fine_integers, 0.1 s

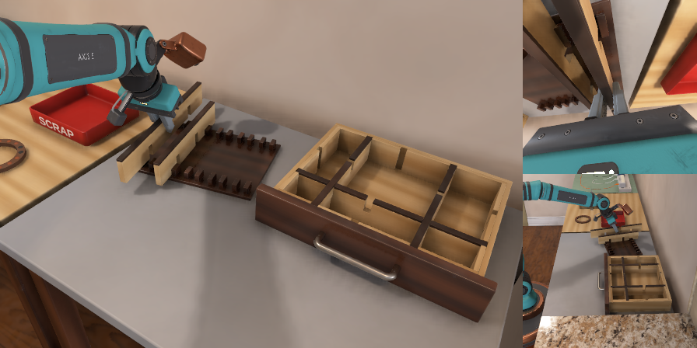R 707 136 64, 42 3 -91, -8 100 0, 12. Camera 18 -369 588, 73 29 -62, 40 -92 4
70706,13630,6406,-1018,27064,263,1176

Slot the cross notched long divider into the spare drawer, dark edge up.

70761,12849,12255,-1390,27000,252,0
